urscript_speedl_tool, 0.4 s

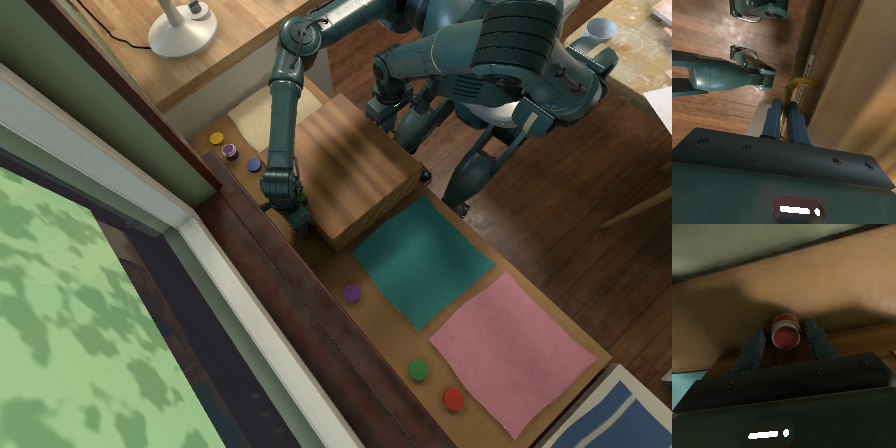R -187 791 299, -6 100 -3, -65 -1 76, 56. L 61 740 539, 1 100 0, -77 0 -64, 10. Base. Camera 829, -10 93 34, 99 10 0

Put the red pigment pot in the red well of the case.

speedl(in_tool([0.001, 0.000, 0.001, 0.00, 0.00, 0.00]), a=5) # right
rq_move(186) # right
speedl(in_tool([0.000, 0.000, 0.000, 0.00, 0.00, 0.00]), a=5) # left
rq_move(237) # left
set_base([0.000, 0.000, 0.000])
